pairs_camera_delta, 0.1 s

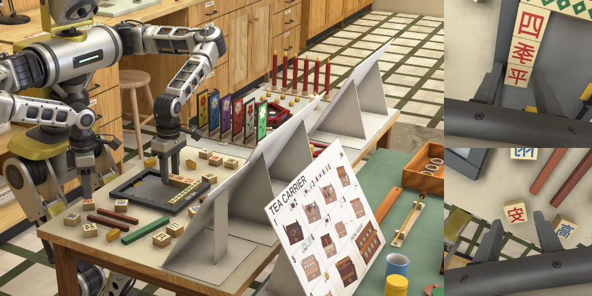R -357 111 1790, 0 91 41, 25 40 -88, 43. L -148 75 1928, 0 92 40, -49 35 -80, 43. Base. Camera 879, 0 -92 -40

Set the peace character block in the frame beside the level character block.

R: position x=+0 y=+11 z=+7 rotation rx=+0.0 ry=+0.2 rz=+0.1 | L: position x=+1 y=-10 z=-4 rotation rx=+0.0 ry=+0.2 rz=+0.1 | base forward=+0 left=+0 turn_left=+0.0
